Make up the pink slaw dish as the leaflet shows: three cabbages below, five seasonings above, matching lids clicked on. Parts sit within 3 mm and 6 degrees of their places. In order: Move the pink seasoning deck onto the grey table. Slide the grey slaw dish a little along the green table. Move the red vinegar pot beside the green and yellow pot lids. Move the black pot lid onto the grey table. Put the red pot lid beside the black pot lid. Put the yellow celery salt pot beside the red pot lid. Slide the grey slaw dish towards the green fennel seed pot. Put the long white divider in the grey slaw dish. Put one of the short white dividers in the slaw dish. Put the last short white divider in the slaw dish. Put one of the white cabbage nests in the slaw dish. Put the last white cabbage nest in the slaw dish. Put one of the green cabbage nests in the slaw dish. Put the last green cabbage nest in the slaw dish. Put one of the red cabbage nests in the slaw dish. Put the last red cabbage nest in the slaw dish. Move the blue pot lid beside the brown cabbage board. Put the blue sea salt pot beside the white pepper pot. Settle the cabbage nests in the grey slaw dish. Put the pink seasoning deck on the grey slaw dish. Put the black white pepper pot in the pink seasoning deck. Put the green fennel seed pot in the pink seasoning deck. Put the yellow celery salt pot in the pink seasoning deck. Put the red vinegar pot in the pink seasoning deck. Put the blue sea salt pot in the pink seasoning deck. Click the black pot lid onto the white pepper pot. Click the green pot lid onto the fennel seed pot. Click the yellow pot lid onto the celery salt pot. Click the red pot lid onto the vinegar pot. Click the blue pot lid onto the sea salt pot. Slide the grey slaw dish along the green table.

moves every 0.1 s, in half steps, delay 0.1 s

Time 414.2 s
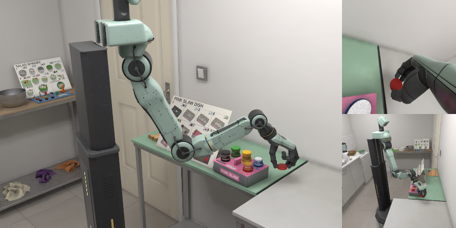C519 R616701640502600500600499507038t519526649i531583650m508583650r486549572e507675634

R403458497499494504500
R403458507499494504500
R403462514501494503500
R407468516501494503500
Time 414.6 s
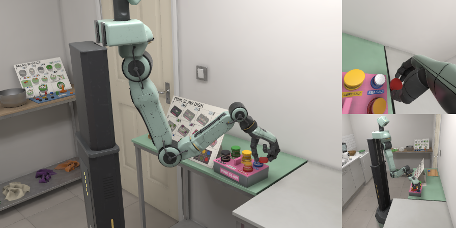C519 R594691640502600500599498511038t520526649i531583650m508583650r486550571e493680633

R429490512
R458516505
R482520502501498503500
hold
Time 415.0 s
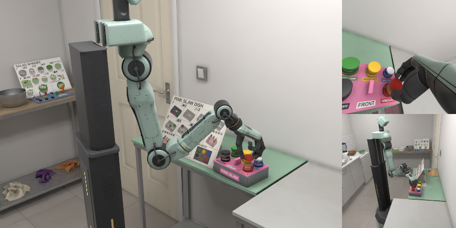C519 R581690642501600500599499513038t520526649i531583650m508583650r486550571e481683633

R500502500
hold
R499500502499500502500
hold
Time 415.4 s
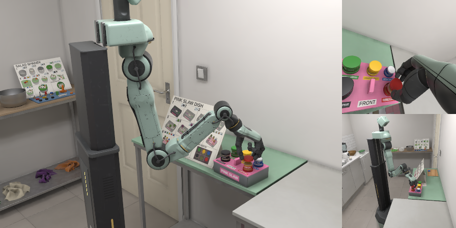C519 R581691642500600500599500514038t520526649i531583650m508583650r486550571e481683633

hold
hold
R501508498
R498516499
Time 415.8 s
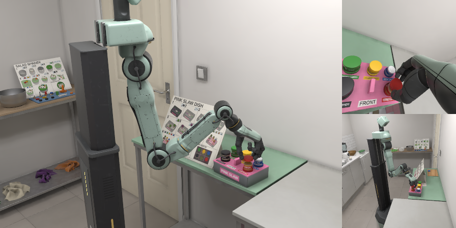C519 R581691642500600500599500514038t520526649i531583650m508583650r486550571e481683634

R498518499
R500518500
R500516500
R500514500501500498500
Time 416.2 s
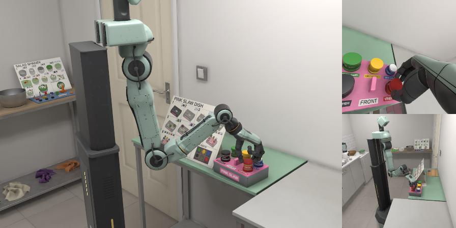C519 R580695642500600500599500514038t520527649i531583650m508583650r486550571e479683633

hold
hold
hold
Rt502511498i499494499m500495498
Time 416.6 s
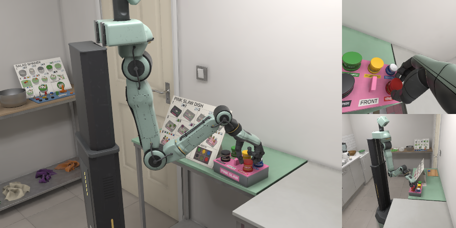C519 R580696642501600500599499514038t520526649i531583650m508583650r486550571e478683633

Rt503523495i498489498m499489497
Rt504535489i497483496m499483494
Rt505540486i497480494m499481493r500501498
R500506500r500501497
R500512500
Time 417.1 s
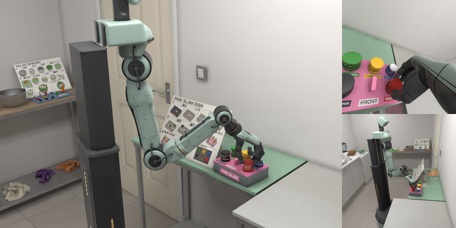C519 R581696642501600500599499514036t520528649i530583650m508582650r486550571e478683633

R500518500t504539486r500501498
R500522500
R500526500
R500528500
